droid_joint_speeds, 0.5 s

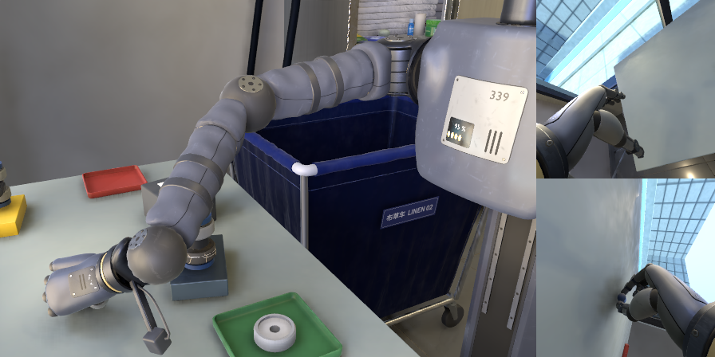R joints 86 6 -119 49 46 -80 50, 712 -220 16, -9 -76 -64, 99 -12 0, 6, tips 15 31 124, 16 59 125, 6 44 71, -10 40 63, -21 39 56. L joints 41 63 -5 122 67 -103 31, 466 363 229, 0 0 -100, -100 0 0, 96, tips 15 12 123, 21 -106 124, 4 -106 125, -13 -107 122, -28 -104 102. Torso joints 633. Base. Camera 764 430 465, -48 -79 -39, -85 52 -1

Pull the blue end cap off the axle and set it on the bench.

[0.07, 0.16, 0.12, 0.21, 0.04, 0.07, 0.10, 1.00, 0.000, 0.000, 0.000, 0.000, 0.000, 0.000, 0.000, 0.001, -0.009, 0.000, 0.001, -0.009, -0.002, 0.001, -0.006, 0.00, 0.00, 0.00, 0.00, 0.00, 0.00, 0.00, 0.00, 0.000, 0.000, 0.000, 0.000, 0.000, 0.000, 0.000, 0.000, 0.000, 0.000, 0.000, 0.000, 0.000, 0.000, 0.000, 0.000, 0.000, 0.000, 0.000]
